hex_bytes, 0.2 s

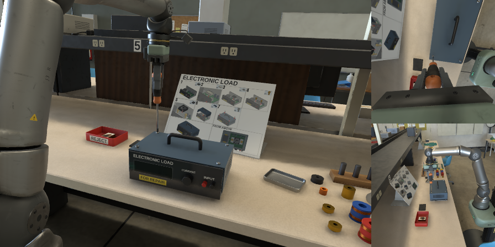R -81 122 782, 0 100 0, -9 0 -100, 31. Base. Camera 388, 2 30 95, 100 -6 0

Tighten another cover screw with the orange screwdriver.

7FC7F980181280ADBACD0800800800
